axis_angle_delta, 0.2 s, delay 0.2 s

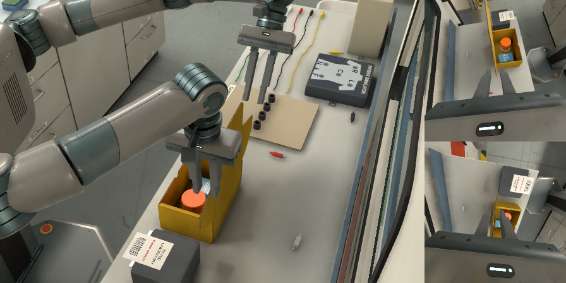R 682 -152 235, 1 8 -100, -99 12 0, 26. L 720 155 236, -7 -57 -82, -99 12 0, 26. Base. Camera 849 -760 956, -18 71 -69, 97 24 0

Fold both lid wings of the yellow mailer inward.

right position: 0.0 -0.2 0.0
left position: 0.0 -0.1 0.1
base: 0.0 0.0 0.0
